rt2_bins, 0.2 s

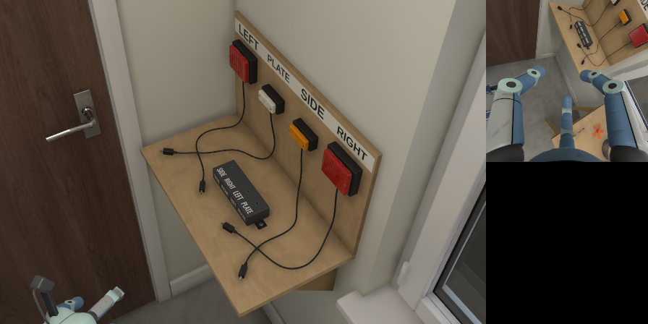R 320 -121 311, 52 58 -62, 74 -67 -1, 58, tips 0 -46 151, 28 16 151, -28 16 151. Base. Camera 323 -595 1109, 31 60 -73, 89 -46 0

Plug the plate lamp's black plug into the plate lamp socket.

0 128 128 128 128 128 128 208 128 135 125 120 123 126 136 123 126 128 128 128
